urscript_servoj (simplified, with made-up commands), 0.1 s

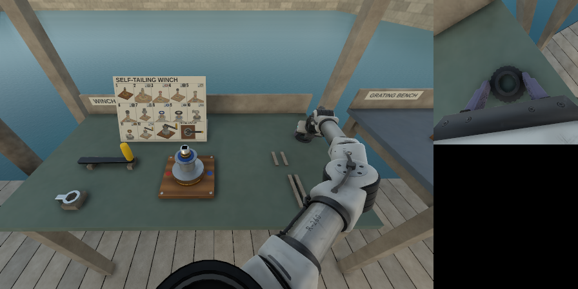R joints 63 93 -109 45 -77 44 5, 874 -509 19, 53 -23 -82, -40 -92 0, 70. Torso joints 593. Base. Camera 253 -8 571, 73 -7 -68, -10 -99 0
servoj([1.0932, 1.6232, -1.9022, 0.7792, -1.3440, 0.7705, 0.0883])
rq_move(93)
set_torso([0.593])
set_base([0.000, 0.000, 0.0000])

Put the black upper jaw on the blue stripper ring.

servoj([1.0920, 1.6243, -1.9079, 0.7815, -1.3486, 0.7674, 0.1042])
rq_move(186)
